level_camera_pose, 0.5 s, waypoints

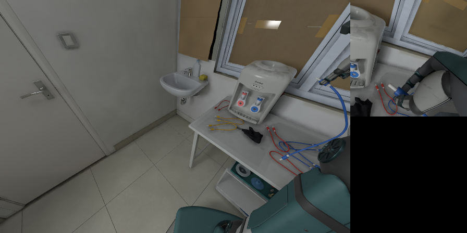R 556 186 404, -12 95 28, 92 0 39, 3, tips 17 34 124, 17 58 125, 7 45 63. Base. Camera 1438, 0 66 75, 100 0 0
R639547351488595528592500539003t500500500i500500500m500500500 B500500500

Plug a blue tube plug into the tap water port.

R639547351488595528592500539000t501513496i502486495
